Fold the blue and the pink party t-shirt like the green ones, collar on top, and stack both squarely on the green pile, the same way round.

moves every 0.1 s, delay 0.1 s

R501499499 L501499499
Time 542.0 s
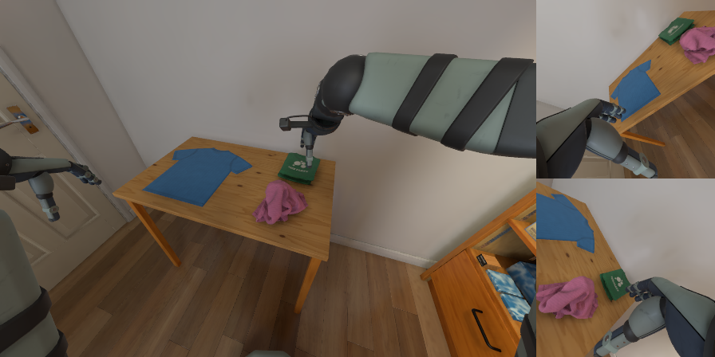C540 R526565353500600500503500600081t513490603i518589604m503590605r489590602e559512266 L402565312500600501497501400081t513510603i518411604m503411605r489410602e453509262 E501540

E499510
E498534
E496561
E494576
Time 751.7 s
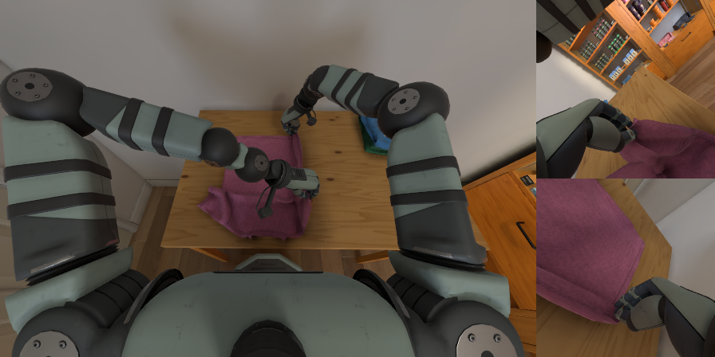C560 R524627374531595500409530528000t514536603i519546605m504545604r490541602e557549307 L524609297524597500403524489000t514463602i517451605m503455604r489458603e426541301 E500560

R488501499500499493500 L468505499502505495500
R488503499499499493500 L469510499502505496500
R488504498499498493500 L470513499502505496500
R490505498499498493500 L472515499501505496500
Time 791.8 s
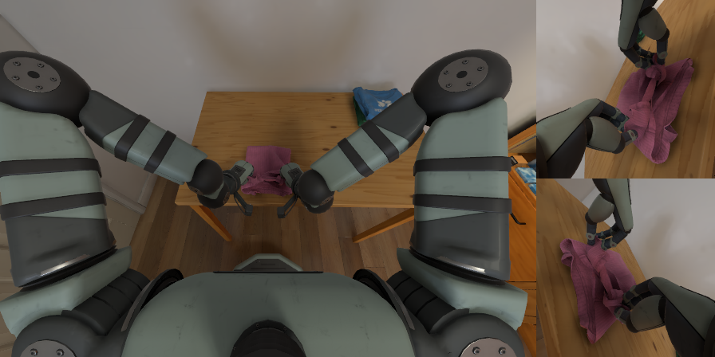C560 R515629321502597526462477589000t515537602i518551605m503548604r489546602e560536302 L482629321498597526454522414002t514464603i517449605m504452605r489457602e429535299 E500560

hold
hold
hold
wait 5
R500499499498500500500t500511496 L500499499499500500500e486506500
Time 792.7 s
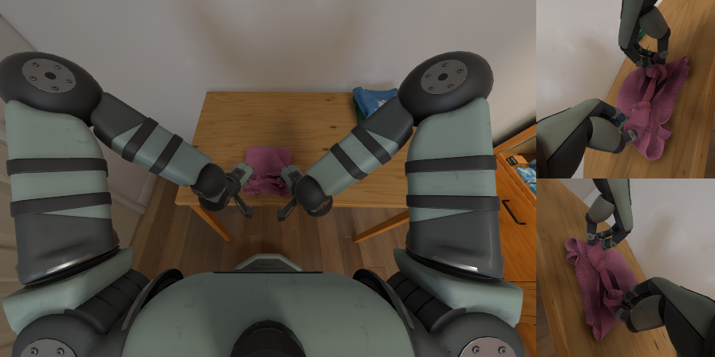C560 R516630320502596526462477589000t515537602i518551605m503548604r489546602e556536303 L482630321498597526454522414002t514464603i517449605m504452605r489457602e432536300 E500560

R500499500497500501500t499504499i499494498m500501500r500504500 L500499500497501499500t500494497i500507497m500501498r500495500e478508498
R500499502497499502500t498490502i499504500m500508501r500508500 L500500501496501498500t499508501i501497499m500493500r500490500
R500500502496499501500t498481503i499510500m500513501r500516500 L500500501496500498500t498518502i501490500m500487500r500482500
R500499501496499501500t498479502i500512500 L500500501496500499500t498519502i501488501m500487501
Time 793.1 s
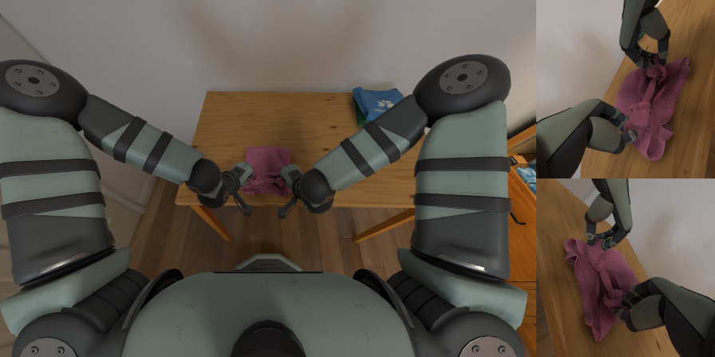C560 R516630321501597523461479590003t514536602i518551605m503551605r489549602e564538302 L482630321500597522454520414004t514466603i517449605m504450605r489453602e425538300 E500560

R500499500496499502500t499486501i500508500 L500499501497501499500t499514501m500492500
R500499501497499502500t500494500 L500499501497501498500t500506500i500497500r500496500
R500500502497499501500 L500499501496500498500t500501500
R500500502496499501500 L500499501496500498500
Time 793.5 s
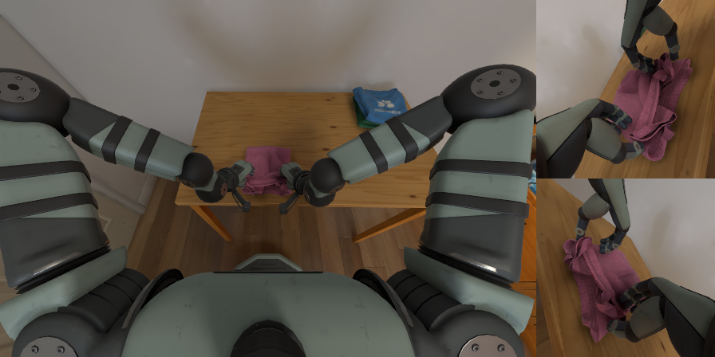C560 R515630322499599517461484590033t512516604i518562605m503562605r489562602e573539301 L482630322502598517454516413034t512484604i518438606m504438605r489438603e419539298 E500560

R500499501496499502500 L500499501496501498500
R500498501497499502500 L500499501496501499500
R500499501497499501500t500501500 L500499500497501499500
R500500498497498500500 L500500498497501500500
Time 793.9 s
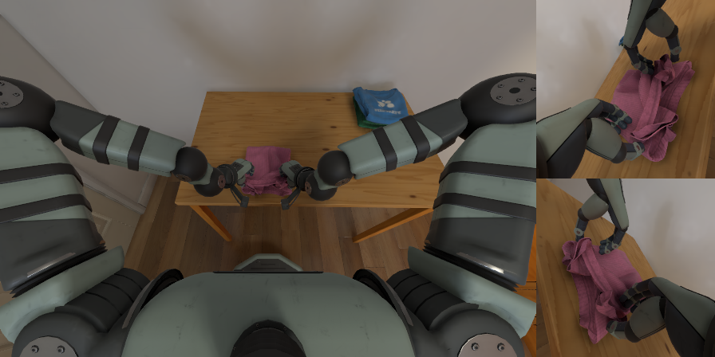C560 R515630322496599512459488591033t512516604i518562605m503562605r489562602e579541299 L482630322504599511453511412033t512483604i518438605m504438605r489438603e414540296 E500560

R500501495497497500500 L499502495497502501500
R500501493497496499500 L500501494498502501500
R500501492497496498500 L501501492498503501500
R499501492498495498500 L501501491497503502500
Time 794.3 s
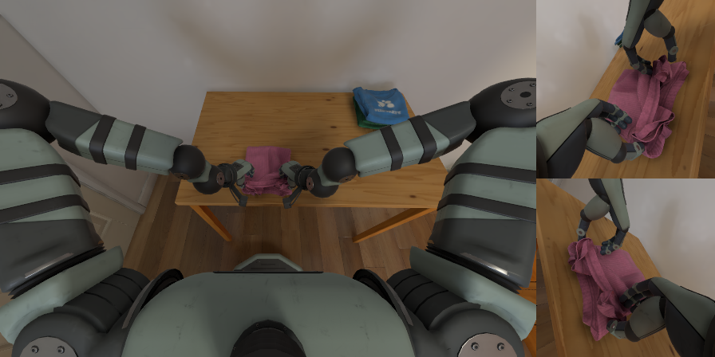C560 R515631321496600507456492589033t513517604i518562605m503562605r489562602e582542298 L482631321504600507451508413033t512483604i518438605m504438605r489438603e413540296 E500560

R500501491498495499500 L500501490497504502500
R501501488498493499500 L500500488498506501500
R501500486498492499500 L500500486499507501500
R500500483498491499500 L500501483499508501500
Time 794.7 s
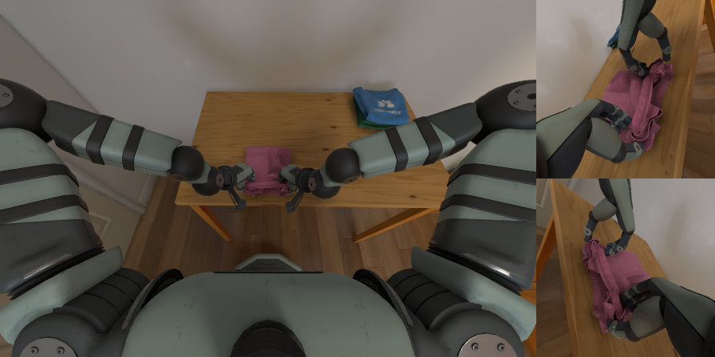C560 R515631317498600503448496585033t513517604i518562605m503562605r489562602e584542297 L482631317502600503445503416033t512483604i518438605m504438605r489438603e412540295 E500560

R500500482499490499500 L500501482499508501500
R501500483499489499500e514509495 L499500483499509501500e488507496
R502500485499489499500 L499499485499509501500
R503497490499490499500 L497497490499509501500
